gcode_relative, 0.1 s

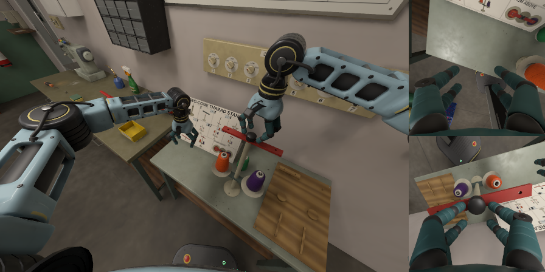R 451 -131 419, -1 0 -100, 68 73 -1, 37, tips 19 -26 131, 19 27 131, -19 26 131, -19 -26 131. L 540 129 248, 0 0 -100, -17 -98 0, 59, tips 19 37 131, 19 -38 131, -19 -37 131, -19 37 131. Base. Camera 134 6 731, 68 5 -74, 8 -100 0

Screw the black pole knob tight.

T1 G91 G1 X0.0 Y0.0 Z0.0 A0.0 B0.0 C0.0 S23.9
T1 M100 (thumb) 0.0 11.7 0.0
T1 M100 (index) 0.0 -12.0 0.1
T1 M100 (middle) 0.0 -11.8 0.0
T1 M100 (ring) 0.0 11.7 0.3
T2 G91 G1 X0.0 Y0.0 Z0.0 A0.0 B0.0 C0.0 S58.3
